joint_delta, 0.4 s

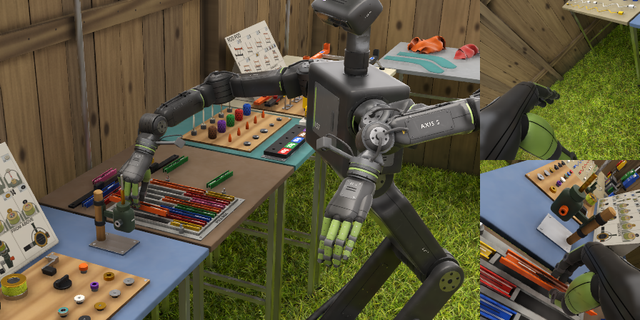R joints 73 43 -84 80 86 -45 -14, 582 -178 857, 3 -2 -100, 67 74 0, 14, tips 15 32 124, 23 61 125, 6 61 125, -10 43 56, -22 42 51. L joints 48 129 -51 127 81 -55 58, 291 529 1058, 0 0 -100, -76 -65 0, 96, tips 15 12 123, 21 -106 124, 4 -106 125, -13 -107 122, -28 -104 102. Torso joints 410. Base. Camera 834 1650 1753, -27 -88 -39, -96 28 1

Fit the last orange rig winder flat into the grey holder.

R490496499492496508497487t501510497i499495498m500496499r500500500l501499500 B500500500
